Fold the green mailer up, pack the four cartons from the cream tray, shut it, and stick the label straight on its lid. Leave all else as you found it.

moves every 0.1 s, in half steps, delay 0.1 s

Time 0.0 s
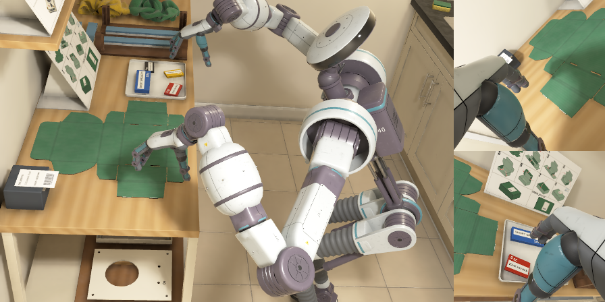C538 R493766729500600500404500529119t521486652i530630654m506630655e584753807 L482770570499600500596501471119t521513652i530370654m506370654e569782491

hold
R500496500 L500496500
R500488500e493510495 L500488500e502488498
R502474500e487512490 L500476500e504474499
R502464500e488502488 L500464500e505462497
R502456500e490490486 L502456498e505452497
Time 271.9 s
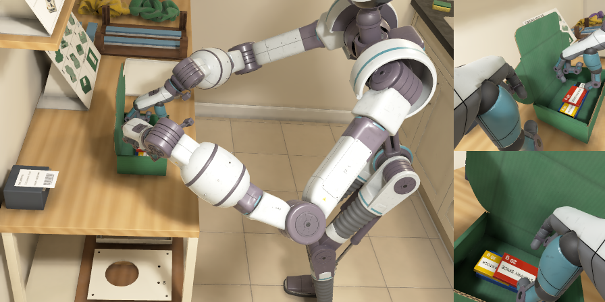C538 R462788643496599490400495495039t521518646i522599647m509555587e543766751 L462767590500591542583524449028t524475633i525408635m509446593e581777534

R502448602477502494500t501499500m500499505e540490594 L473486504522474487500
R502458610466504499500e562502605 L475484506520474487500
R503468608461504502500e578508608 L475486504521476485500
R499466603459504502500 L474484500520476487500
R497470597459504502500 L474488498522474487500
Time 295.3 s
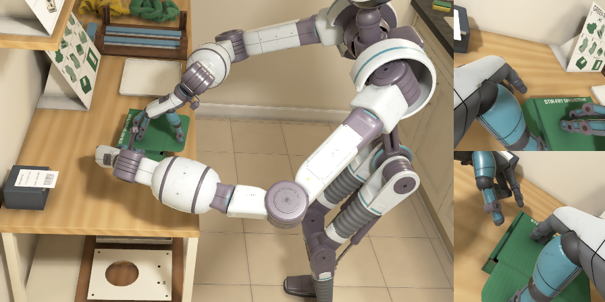C538 R475787630504600500400504502117t523492652i530627654m506630654e531754739 L447788609527552581596477483068t522502653i521382654m509446593e568760531

hold
Rt499500500
R498502502
R498502502m500501500 L498502500
R498502502t499500500
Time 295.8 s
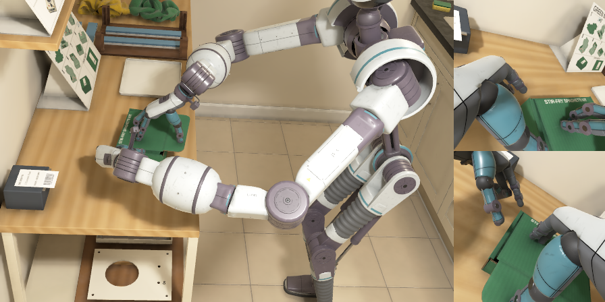C538 R475787630504600500400504502117t522492652i530627654m506630654e531754739 L447789609526552581596478483068t522502653i521382654m509446593e568760531

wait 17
Rm499500500
hold
hold
hold
hold
hold
hold
hold
Rm501500500
hold
hold
hold
hold
Rt500500499
Rt500500499
Rt500501500
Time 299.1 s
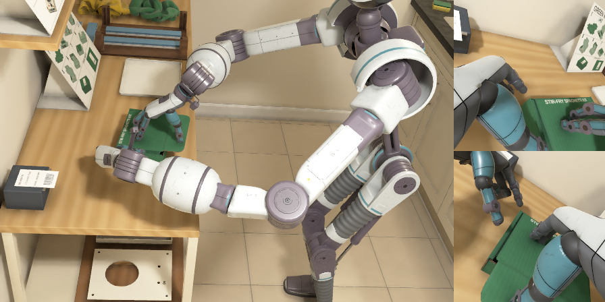C538 R475787630504600500400504502117t522492652i530627654m506630654e531754740 L447789609526552581596478483068t522502653i521382654m509446593e568760531

Rt500501501
hold
hold
hold
Rm499500500
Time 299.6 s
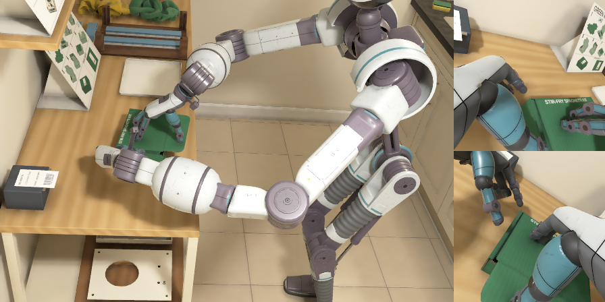C538 R475787630504600500400504502117t522492652i530627654m505631654e531754740 L447789609526552581596478483068t522502653i521382654m509446593e568760531

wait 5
Rm500499501
L500500502
Rt500499499 L498504510500502500500
Rm501499500 L498508522500504500500
Rt501500500 L499512532500506500500e488502514
Rt501500500 L499514534e485502516
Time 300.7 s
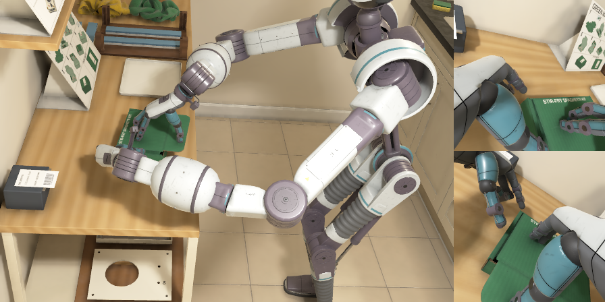C538 R475787630503600500400503502117t522491652i530627654m506630655e531754740 L446790613528552581596478481068t522502653i521382654m509446593e567761533

R498504502500502500500 L500514524500504500500
R497504504500504500500 L504516511
R497506508500506500500 L508518501
R495508507 L508518499
R499514506501504508500t499500500m499500499e503502509 L506512501
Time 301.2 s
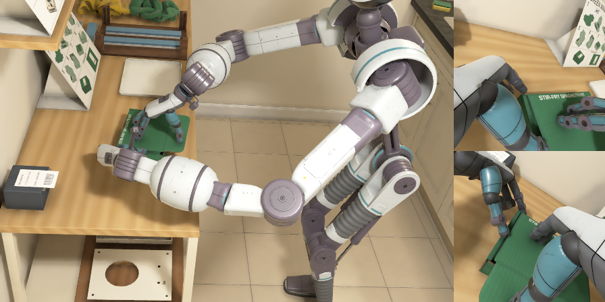C538 R474787631503600500400503504117t523491652i530627654m507629655e532754740 L448793616530551580595477479068t524502653i521382654m509446593e566762534

R503522505502502523500t499499500 Lt497500500
R506526503502502535500t499497500m499501500 Lt495500500
R502526500502500539500 Lt493500500
R494528499502500537500t498499500 Lt493499500
R486532502502500535500t499501500e513516510 Lt492499500
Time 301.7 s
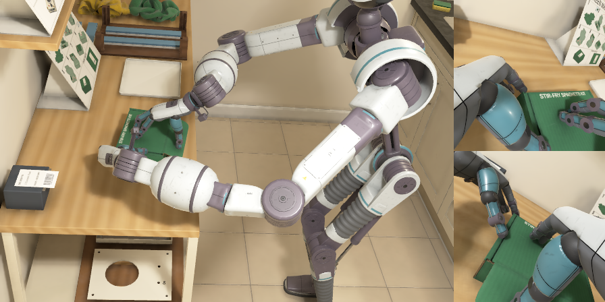C538 R473792632478597501403478506119t522488652i530627654m506630654e534758743 L448794616530551580595477479069t525503653i521382654m509446593e566762535

R484528501502500527500t499502500 Lt492499499
Rt500504501 Lt491500499
R506518503502500511500
R522518502502500512500 Lt491500499
R536516500
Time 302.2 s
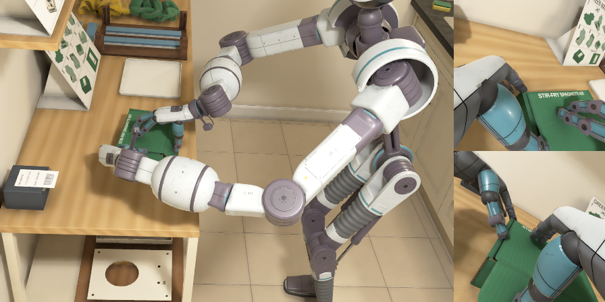C538 R474794632467594502406466506119t521488651i530627654m506630654e536760744 L448794616530551580595476479069t524503653i521382654m509446593e566762535

R541508498501500508500e508512503 Lt490499499
R543502497501500506500e504506501 Lt490498500
R543500497 Lt489498500
R531500497 Lt489497500
Rt500498500
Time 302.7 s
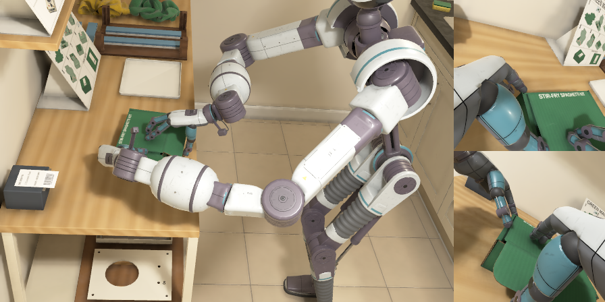C538 R484794631463593501407463506118t522491652i530628654m506630654e538762745 L448794616530551580595476479069t523503653i521382654m509446593e566762534

Rt500496500i500502499
Rt500496500 Lt489497499
Ri500503499
Rt500499500
Ri500504499 Lt488497499
